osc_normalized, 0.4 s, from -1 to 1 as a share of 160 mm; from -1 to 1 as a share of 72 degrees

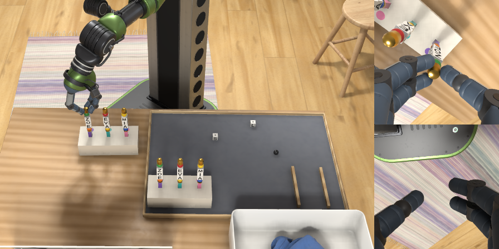R 73 -199 641, 0 0 -100, 100 0 0, 27, tips 0 -23 145, 12 22 147, -12 22 147. L 640 278 987, -1 0 -100, 96 -27 -1, 6, tips 0 12 145, 12 -11 147, -12 -11 147. Base. Camera 1330 1181 2102, -54 -42 -73, -63 78 2

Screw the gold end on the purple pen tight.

[0.000, 0.000, 0.000, 0.000, 0.000, 0.000, 0.57, 0.000, 0.000, 0.000, 0.000, 0.000, 0.000, 0.000, 0.000, 0.000, -0.012, -0.011, 0.000, -0.004, 0.001, -0.595, 1.00, 0.000, -0.033, -0.023, 0.000, 0.014, -0.017, 0.000, 0.016, -0.016, 0.000, 0.000, 0.000]
